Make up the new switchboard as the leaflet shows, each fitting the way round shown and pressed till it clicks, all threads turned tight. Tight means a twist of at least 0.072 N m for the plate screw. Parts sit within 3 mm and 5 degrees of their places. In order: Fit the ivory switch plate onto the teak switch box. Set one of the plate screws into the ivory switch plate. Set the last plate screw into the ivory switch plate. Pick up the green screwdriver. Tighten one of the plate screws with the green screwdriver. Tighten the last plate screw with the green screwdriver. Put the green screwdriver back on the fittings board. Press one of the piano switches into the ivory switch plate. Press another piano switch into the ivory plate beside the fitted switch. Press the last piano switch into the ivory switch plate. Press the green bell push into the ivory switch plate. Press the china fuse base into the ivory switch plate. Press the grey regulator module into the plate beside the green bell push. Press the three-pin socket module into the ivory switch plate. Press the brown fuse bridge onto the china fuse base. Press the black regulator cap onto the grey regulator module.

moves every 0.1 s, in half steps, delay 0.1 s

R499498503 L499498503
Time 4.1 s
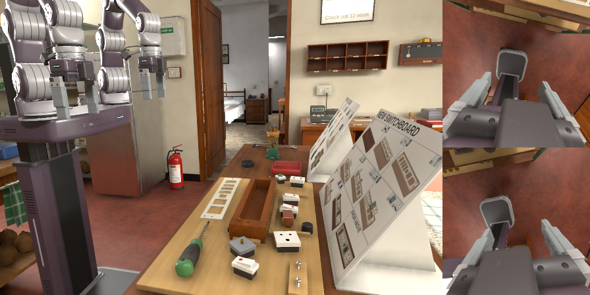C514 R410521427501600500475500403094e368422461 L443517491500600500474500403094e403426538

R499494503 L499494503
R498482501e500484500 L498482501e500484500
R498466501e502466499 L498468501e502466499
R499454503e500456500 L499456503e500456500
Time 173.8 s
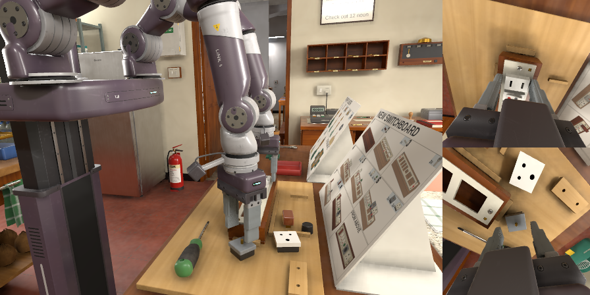C514 R508578375500600500553500415055e486455380 L527578449500600500596500472055e501456461

R498534501500500500500 L498452501
R496520500 L498446501
L497454502
L498472501
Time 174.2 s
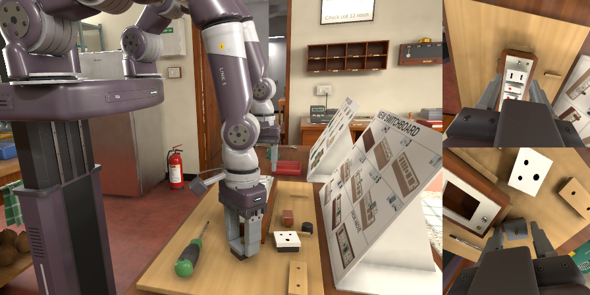C514 R507583375500600500553500415055e487460380 L527568449500600500596500472055e498447462

hold
hold
R498500501500500500460
R498498501500500500460
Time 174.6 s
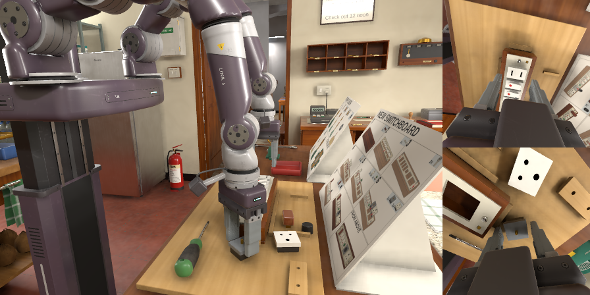C514 R508583375500600500553500415055e487460380 L528567449500600500596500472055e498447462

R498498501500500500460
R498498501500500500490
R498498501500500500490
R498498501500500500490
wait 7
R499498503
hold
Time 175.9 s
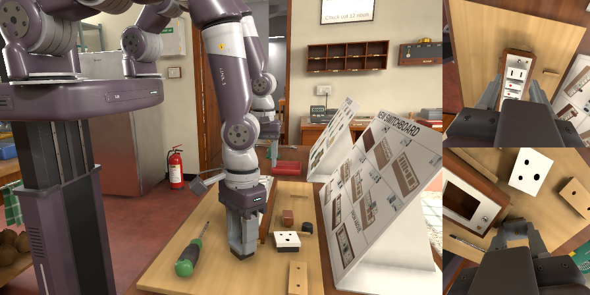C514 R508583376499600500553500415041e487460380 L527567449500600500596500472055e498447462

R498498501
hold
R498494501 L498498501500504500500
R498476501 L498496501500522500500
R499454503 L498492504500544500500
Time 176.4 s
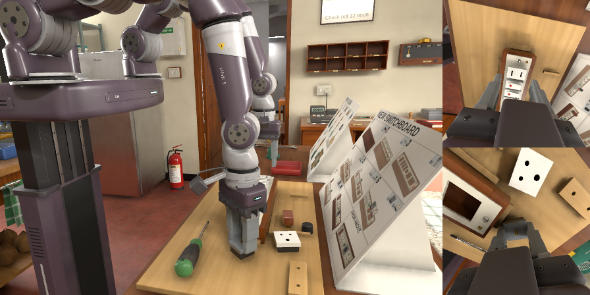C514 R508581376500600500553500415041e487458380 L528567449500600500594500466055e498446462

R502430515500492500500 L498486505500570500500
R506416535498480501500 L498482505500590500500
R517434566499462503500 L499482507500598500500
R524464595498446505500 L499484507500600500500
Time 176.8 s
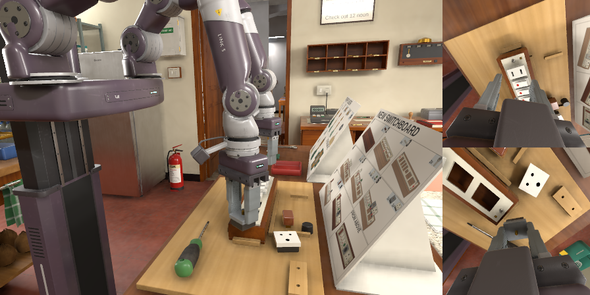C514 R510566383499600499565500424041e484445387 L528564450500600500556500417055e497444463

R528482606498438505500 L501484506500598500500
R528492606500440504500 L501484506500590500500
R524504595503446505500 L498488505500568500500
R518516577503456505500 L498492504500546500500
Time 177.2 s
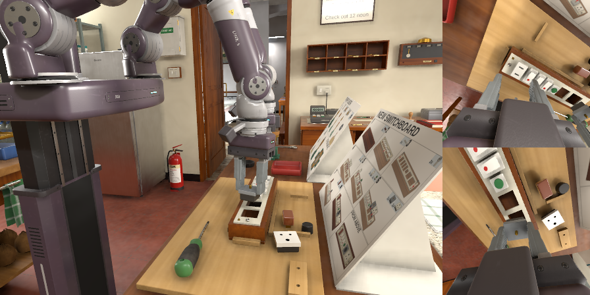C514 R516565405495600497591503459041e485447404 L528561451500600500495500400055e497441464

R510526545501472502500 L498496501500522500500
R502530520502488499500 L499498498500506500500
R500520504
hold
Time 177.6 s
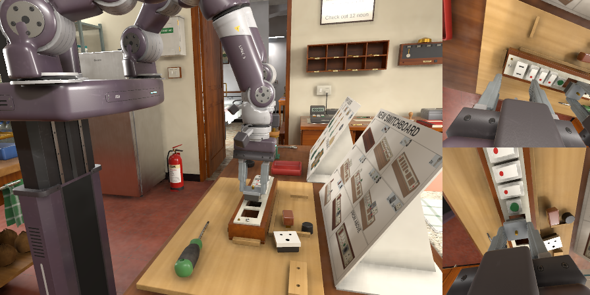C514 R517570412494600497596505471041e486452408 L528561452500600500485500401055e497441464

hold
hold
R496504498
R497508495
R500508496 L497498499
